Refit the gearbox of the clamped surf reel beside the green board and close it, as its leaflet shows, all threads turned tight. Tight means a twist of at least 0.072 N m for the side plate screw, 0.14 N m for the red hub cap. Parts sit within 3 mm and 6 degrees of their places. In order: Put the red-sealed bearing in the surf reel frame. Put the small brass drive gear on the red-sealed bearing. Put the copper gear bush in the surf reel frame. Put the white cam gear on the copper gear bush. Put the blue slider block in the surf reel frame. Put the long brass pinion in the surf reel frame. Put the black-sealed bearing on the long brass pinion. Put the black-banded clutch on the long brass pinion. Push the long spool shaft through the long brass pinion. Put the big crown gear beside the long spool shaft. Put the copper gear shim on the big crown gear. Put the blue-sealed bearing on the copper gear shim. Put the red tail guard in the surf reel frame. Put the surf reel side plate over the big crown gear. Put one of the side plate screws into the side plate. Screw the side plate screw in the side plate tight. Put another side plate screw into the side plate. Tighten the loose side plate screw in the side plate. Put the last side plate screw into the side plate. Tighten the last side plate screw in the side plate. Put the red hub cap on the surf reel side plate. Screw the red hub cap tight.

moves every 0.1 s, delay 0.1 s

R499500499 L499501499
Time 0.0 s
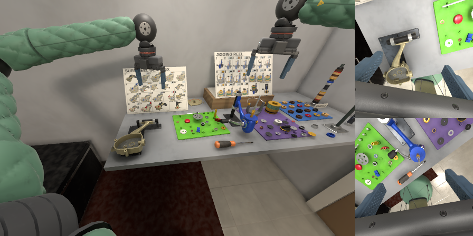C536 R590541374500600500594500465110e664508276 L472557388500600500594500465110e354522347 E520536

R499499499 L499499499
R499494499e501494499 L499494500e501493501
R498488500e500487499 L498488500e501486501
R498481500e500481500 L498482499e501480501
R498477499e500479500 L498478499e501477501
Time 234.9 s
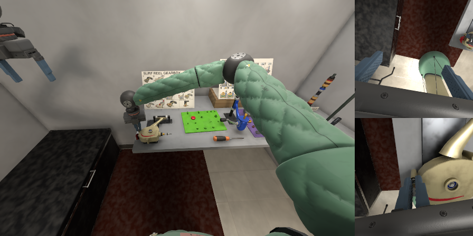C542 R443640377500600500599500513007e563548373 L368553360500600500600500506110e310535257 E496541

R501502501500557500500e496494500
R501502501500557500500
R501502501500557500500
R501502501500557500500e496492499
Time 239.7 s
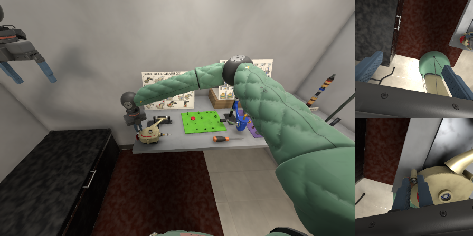C542 R443642377500600500577500564014e563550373 L368554360500600500600500506110e310535257 E496541

R501501501500444500500e497499500
R501501501500462500500
R500501501500482500500
hold
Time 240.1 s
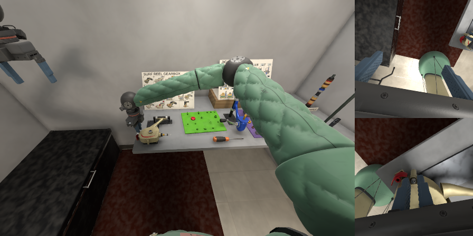C542 R443642378500600500523500597014e563551373 L368555360500600500600500506110e310535257 E496541

hold
R501502501500523501486
R501502500500546501500
R501501500500556500500e497496500
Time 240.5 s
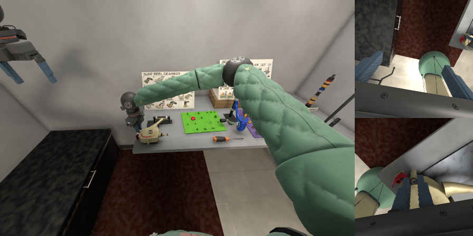C542 R443642378500600500541500591011e564551373 L369555360500600500600500506110e310535257 E496541

R501501501500556500500
R501501501500557500500e496493499
R501501501499558500500
R501501501499557500500
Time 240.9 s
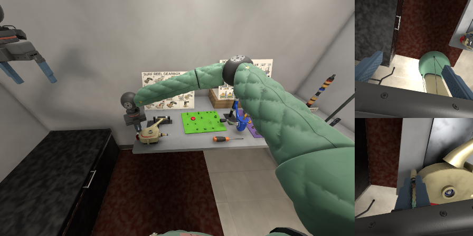C542 R443641378500600500594500533008e563548373 L368554360500600500600500506110e309534257 E496541

R501501501500556500500
R501501501500556500500e496493500
R501501501500556500500
R501501501500557500500
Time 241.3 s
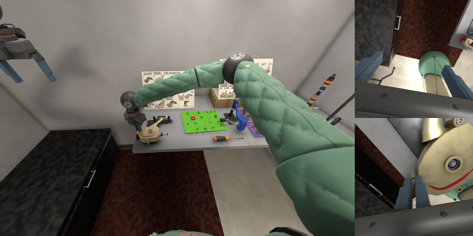C542 R443642377500600500589500455008e563549373 L369554360500600500600500506110e310535257 E496541

R501501501500558500500e496491499
R501501501500558500500
R501501501500557500500
R501501501500557500500
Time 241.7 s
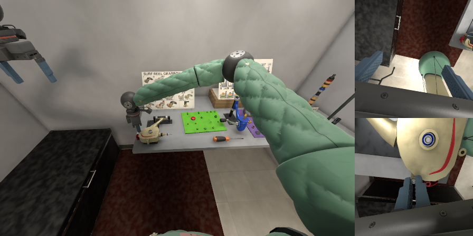C542 R443641378500600500528500404008e562546373 L369554360500600500600500506110e310535257 E496541

R501501501500556500500
R501501501500557500500e495490499
R501501501500556500500
R501501501500556500500
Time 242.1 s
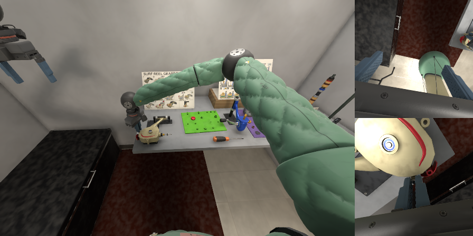C542 R443642378500600500449500414008e561544373 L369554360500600500600500506110e310535257 E496541

R501501501500556500500
R501501501500556500500e495491499
R501501501499557500500
R501501501499556500500e495488498
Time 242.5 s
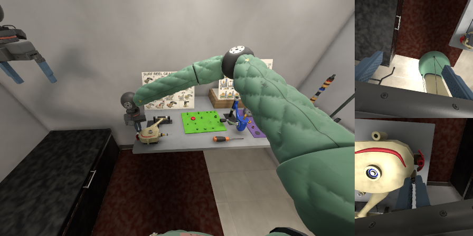C542 R443642378500600500403500477008e560542373 L369555360500600500600500506110e310535257 E496541

R501501501500556500500
R501501501500557500500
R501500501500557500500
R501500501500557500500
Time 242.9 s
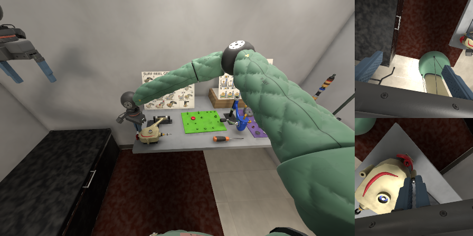C542 R443641378500600500416500554008e559538372 L368554360500600500600500506110e310535257 E496541

R501500501500556500500
R501500501500537500510
R501500501500495500506e498498500
R501500501500459500500e500503501
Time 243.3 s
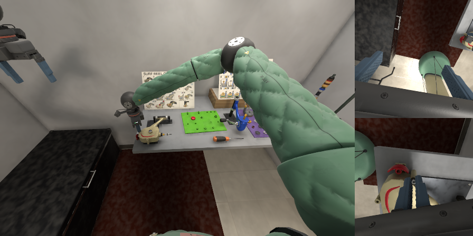C542 R443641378500600500462500592008e558535372 L369554360500600500600500506110e310535257 E496541

R501500501500445500500
R501503500500443500500
R500502501500444500500
R501502501500444500500e500506501
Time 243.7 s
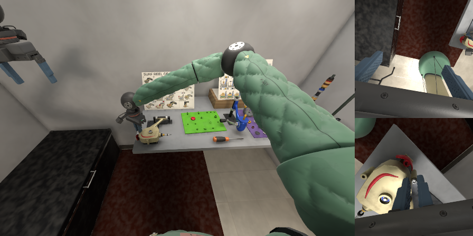C542 R443642377500600500409500540014e559539372 L369555360500600500600500506110e310535257 E496541

R501502501500444500500
R501501501500443500500
R501501501500442500500
R501501501500444500500e500503500
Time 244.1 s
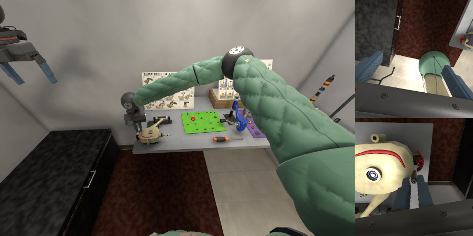C542 R443642378500600500408500462014e560542373 L369555360500600500600500506110e310535257 E496541

R501502501500444500500
R500502501500444500500
R501501501500443500500
R501502501500444500500e500502500
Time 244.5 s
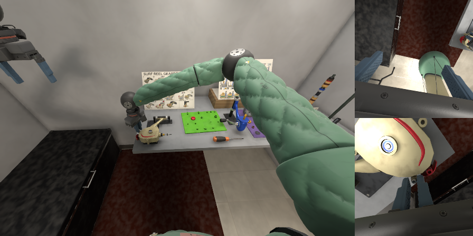C542 R443641378500600500463500407014e561544373 L368554360500600500600500506110e310535257 E496541

R501502501500443500500
R500501501500444500500
R501501501499443500500
R501501501499444500500e499501500
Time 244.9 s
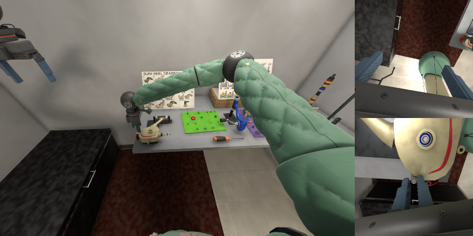C542 R443641378500600500543500410014e562546373 L368554360500600500600500506110e310535257 E496541

R501502501500444500500
R500501501500443500500
R501502501500443500500
R501502501500444500500e499500500
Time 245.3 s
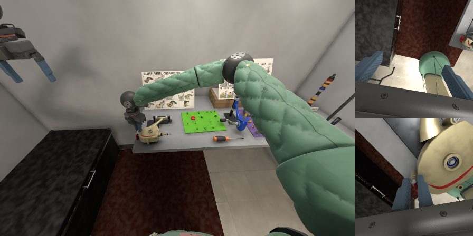C542 R443640378500600500595500468014e563547373 L368553360500600500600500506110e310535257 E496541

R501502501500444500500
R501501501500443500500
R501502501500443500500
R501502501500443500500e499500500
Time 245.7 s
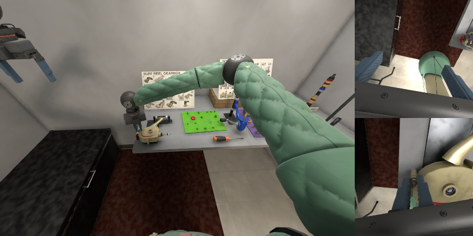C542 R443641377500600500589500546014e563549373 L368554360500600500600500506110e310535257 E496541

R501501501500443500500
R501501501500445500500
R501501501500462500500
R500501501500482500500
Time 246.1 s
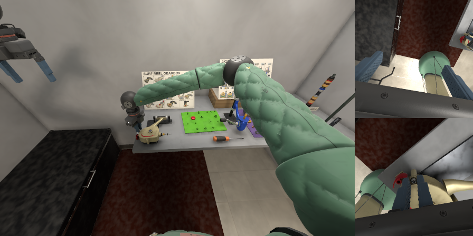C542 R443641377500600500531500595014e564550373 L368554360500600500600500506110e310535257 E496541

hold
hold
R501502501500523500486
R501502501500546500500e496494500
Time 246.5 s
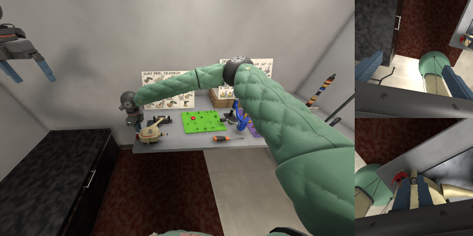C542 R443641377500600500525500597014e564550373 L368554360500600500600500506110e310535257 E496541

R501501501499556500500
R501501501500556500500
R501501501500557500500e497495500
R501501501500557500500
